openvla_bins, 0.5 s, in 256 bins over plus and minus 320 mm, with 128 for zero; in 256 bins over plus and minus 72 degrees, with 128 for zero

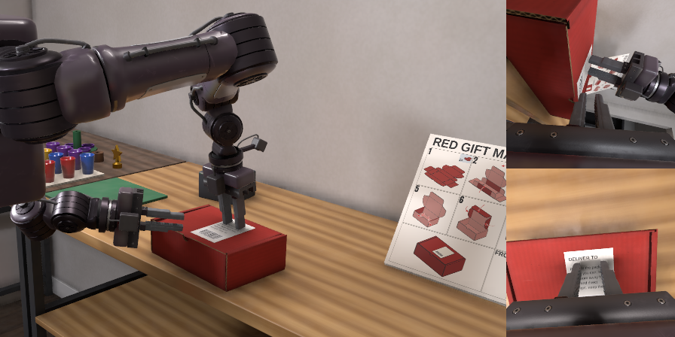R -41 108 1309, 9 92 37, 69 21 -69, 29. L -152 107 1257, 98 11 18, 14 -98 -16, 12. Base. Camera 543, 3 -96 -26

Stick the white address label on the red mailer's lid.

120 133 122 128 128 128 68 102 108 141 128 128 128 77 128 128 128
